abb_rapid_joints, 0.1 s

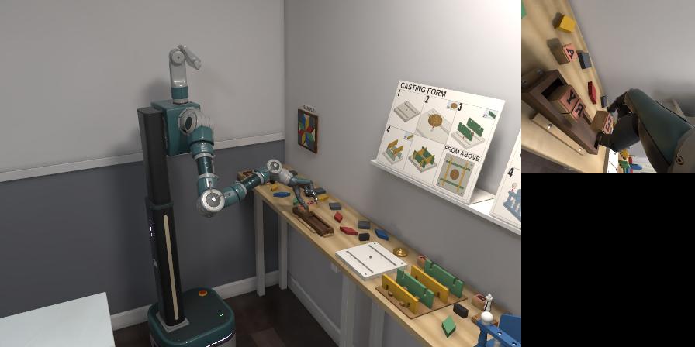R joints -20 37 16 121 -5 -67 9, 413 -477 91, 4 -63 -78, 98 -15 16, 22, tips 15 20 124, 15 70 125, 7 45 62, -10 43 56, -22 42 50. Torso joints 779. Base. Camera -670 -1804 882, 50 79 -36, 84 -54 -2
MoveAbsJ [-19.7,36.7,16.2,121.4,-5.3,-67.1,9.2], vmax, fine, tool0;
g_MoveTo 22.5;
Set_thumb [15.2,19.8,124.5];
Set_index [15.5,69.7,125.5];
Set_middle [6.6,44.9,62.5];
Set_ring [-9.9,43.1,55.7];
Set_little [-21.9,42.0,50.4];
Set_torso [779.2];
Set_base [0.0,0.0,0.0];

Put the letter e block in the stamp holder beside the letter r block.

MoveAbsJ [-19.4,35.4,14.8,120.0,-7.3,-65.6,9.9], vmax, fine, tool0;
g_MoveTo 6.9;
Set_thumb [16.1,32.5,122.4];
Set_index [17.2,58.0,123.3];
Set_middle [6.7,44.4,62.7];
Set_ring [-10.0,42.5,56.0];
Set_little [-21.4,41.6,51.0];
Set_base [0.0,-0.1,0.0];
